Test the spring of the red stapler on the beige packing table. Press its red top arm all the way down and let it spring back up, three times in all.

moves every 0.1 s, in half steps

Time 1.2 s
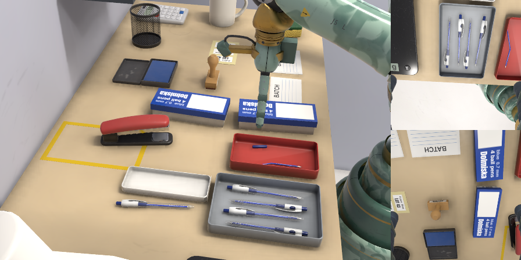C538 R539598484500600500485500401083t500451596i500549597e567566540 L524599392500600500515500599083t500550596i500451597e579574366

R503498501 L503498501
Lt500495502i500503501
Lt500475507i500513505
Lt500454505i500528507
Lt500439493i500536505
Lt500447484i500533502
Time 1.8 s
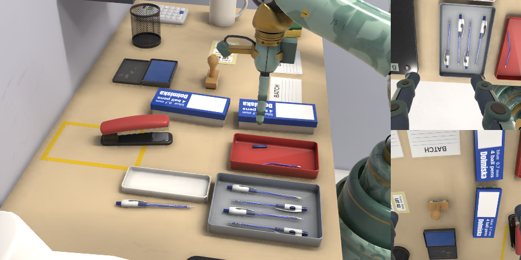C538 R539598484500600500485500401083t500451596i500549597e567566539 L524599392500600500515500599023t500507603i500472603e579574366

hold
Li500506500
Lt500493496i500513498
Lt500496496i500516494
Lt500507500i500519482
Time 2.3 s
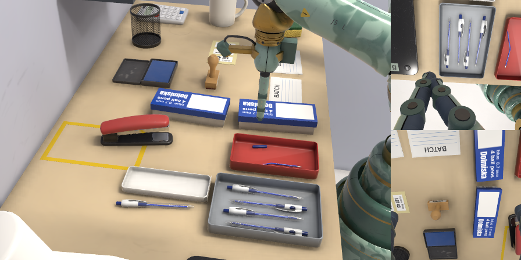C538 R539598484500600500485500401083t500451596i500549597e567566539 L524599392500600500515500599000t500485595i500481604e579574366

Lt500513501i500513472
Lt500514500i500509473
Lt500509501i500507480
Lt500504500i500500490
hold
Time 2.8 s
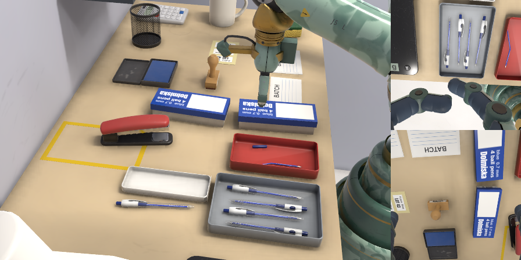C538 R539598484500600500485500401083t500451596i500549597e567566539 L524599392500600500515500599000t500500595i500492574e579574366

Li500500497
L498500514500500504500t500499500i500500498
L489506535502500510500t500499500e484500507
L479512562503502516500t500499501i500501499e473504512
L471520583503502523500e467498519
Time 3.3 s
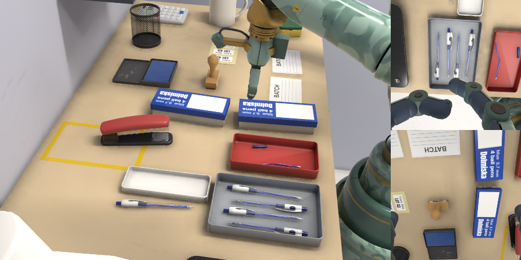C538 R539598484500600500485500401083t500451596i500549597e567566540 L520602402491600501516500599000t500500596i500492572e576574367

L470526596505500526500
L474530599505502526500
L475534596505502526500
L474538595505502526500
L471542594505502526500
